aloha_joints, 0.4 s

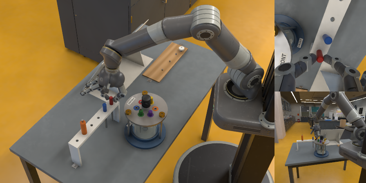R joints -36 32 -32 99 5 58 -17, 627 104 191, 8 -1 -100, 99 -6 8, 15, tips 0 -21 176, 30 124 157, 0 17 179, -30 121 160. Torso joints 750. Base. Camera 291 1197 1431, 13 -67 -73, -98 -19 0
[-0.624, 0.564, -0.566, 1.732, 0.091, 1.016, -0.293, 0.10, 0.000, -0.021, 0.176, 0.030, 0.124, 0.157, 0.000, 0.017, 0.179, -0.030, 0.121, 0.160, 0.750, 0.000, 0.000, 0.000]

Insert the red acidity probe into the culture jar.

[-0.627, 0.556, -0.570, 1.729, 0.081, 1.029, -0.292, 0.00, 0.000, -0.010, 0.171, 0.030, 0.113, 0.166, 0.000, -0.002, 0.171, -0.030, 0.112, 0.168, 0.750, 0.000, 0.000, 0.000]
